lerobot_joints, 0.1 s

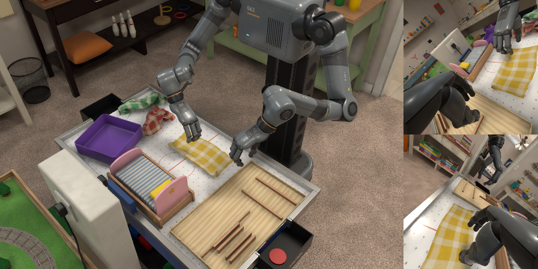R joints 24 25 -30 107 56 -80 -30, 515 -35 92, -1 0 -100, 21 98 0, 56, tips 17 11 124, 27 83 125, 6 83 124, -16 83 121. L joints 5 30 -6 126 38 -84 -2, 515 232 148, 1 1 -100, -87 49 0, 30, tips 17 -24 123, 26 -70 124, 6 -70 124, -15 -70 121. Torso joints 629. Base. Camera 1203 753 1070, -50 -52 -69, -70 72 -4
{"right_j1.pos": 24.3, "right_j2.pos": 25.2, "right_j3.pos": -30.0, "right_j4.pos": 107.4, "right_j5.pos": 56.5, "right_j6.pos": -80.3, "right_j7.pos": -30.5, "right_grip.pos": 58, "right_thumb_x.pos": 16.7, "right_thumb_y.pos": 10.5, "right_thumb_z.pos": 123.6, "right_index_x.pos": 26.9, "right_index_y.pos": 83.2, "right_index_z.pos": 124.7, "right_middle_x.pos": 5.6, "right_middle_y.pos": 83.1, "right_middle_z.pos": 124.4, "right_ring_x.pos": -15.9, "right_ring_y.pos": 83.4, "right_ring_z.pos": 120.9, "left_j1.pos": 4.8, "left_j2.pos": 30.4, "left_j3.pos": -6.2, "left_j4.pos": 125.9, "left_j5.pos": 37.6, "left_j6.pos": -84.4, "left_j7.pos": -1.8, "left_grip.pos": 31, "left_thumb_x.pos": 16.8, "left_thumb_y.pos": -23.5, "left_thumb_z.pos": 123.1, "left_index_x.pos": 25.7, "left_index_y.pos": -70.3, "left_index_z.pos": 124.5, "left_middle_x.pos": 5.6, "left_middle_y.pos": -70.0, "left_middle_z.pos": 124.3, "left_ring_x.pos": -14.7, "left_ring_y.pos": -70.2, "left_ring_z.pos": 120.7, "t1.pos": 629.2, "forward.pos": 0.0, "left.pos": 0.0, "turn_left.pos": 0.0}

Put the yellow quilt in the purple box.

{"right_j1.pos": 26.8, "right_j2.pos": 22.8, "right_j3.pos": -33.2, "right_j4.pos": 102.5, "right_j5.pos": 58.7, "right_j6.pos": -79.2, "right_j7.pos": -36.1, "right_grip.pos": 59, "right_thumb_x.pos": 16.7, "right_thumb_y.pos": 9.9, "right_thumb_z.pos": 123.6, "right_index_x.pos": 27.0, "right_index_y.pos": 82.9, "right_index_z.pos": 124.7, "right_middle_x.pos": 5.6, "right_middle_y.pos": 82.9, "right_middle_z.pos": 124.3, "right_ring_x.pos": -16.0, "right_ring_y.pos": 83.2, "right_ring_z.pos": 120.9, "left_j1.pos": 4.8, "left_j2.pos": 30.4, "left_j3.pos": -6.2, "left_j4.pos": 125.9, "left_j5.pos": 37.6, "left_j6.pos": -84.4, "left_j7.pos": -1.7, "left_grip.pos": 31, "left_thumb_x.pos": 16.9, "left_thumb_y.pos": -23.3, "left_thumb_z.pos": 123.1, "left_index_x.pos": 25.2, "left_index_y.pos": -70.4, "left_index_z.pos": 124.4, "left_middle_x.pos": 5.6, "left_middle_y.pos": -70.1, "left_middle_z.pos": 124.3, "left_ring_x.pos": -14.2, "left_ring_y.pos": -70.3, "left_ring_z.pos": 120.7, "t1.pos": 629.2, "forward.pos": -0.1, "left.pos": 0.0, "turn_left.pos": 0.0}
